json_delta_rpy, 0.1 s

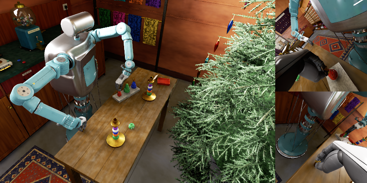R 230 -412 26, 0 0 -100, 8 100 0, 2, tips 15 37 124, 24 52 126, 6 55 124. L 383 -17 106, 1 1 -100, 44 90 1, 4, tips 19 -37 124, 23 -58 125, 6 -53 122. Base. Camera 704 -1074 1010, -12 76 -64, 98 21 6

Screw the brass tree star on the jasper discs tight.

{"right": {"grip": 0.00}, "left": {"rotation": {"roll": 0.1, "pitch": 0.0, "yaw": 0.6}, "grip": 0.00, "thumb": {"thumb_x": 1.0, "thumb_y": 2.0, "thumb_z": 1.0}, "index": {"index_x": 0.6, "index_y": -2.0, "index_z": 0.9}}}
